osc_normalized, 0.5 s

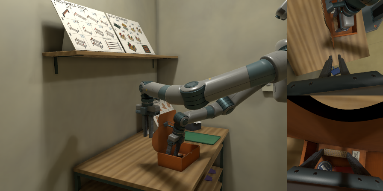R 662 97 842, 26 -4 -97, -16 -99 0, 99. L 728 275 1029, 0 0 -100, -99 17 0, 24. Base. Camera 188 1375 1412, 45 -88 -13, -89 -45 -2

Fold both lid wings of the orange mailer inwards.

[-0.003, 0.002, 0.059, 0.000, 0.000, 0.000, -0.78, 0.000, 0.000, 0.000, 0.000, 0.000, 0.000, 0.63, 0.000, 0.000, 0.000]
